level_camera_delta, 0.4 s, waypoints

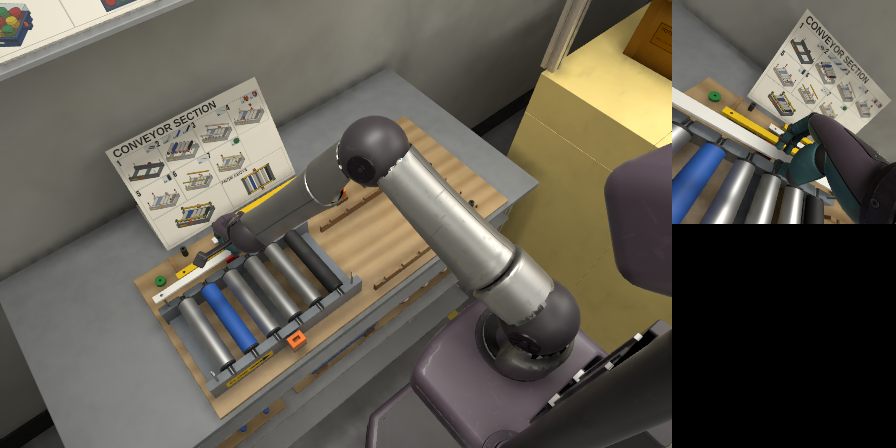R -254 992 594, -2 100 3, -59 -3 80, 13, tips 14 33 124, 24 61 125, 6 61 125, -10 43 56, -22 41 51. Base. Camera 1130, -1 83 56, 100 1 0

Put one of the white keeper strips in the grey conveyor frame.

R501503499499500501488t503521492i498488496m500490496r500500500l500500500 B500500500
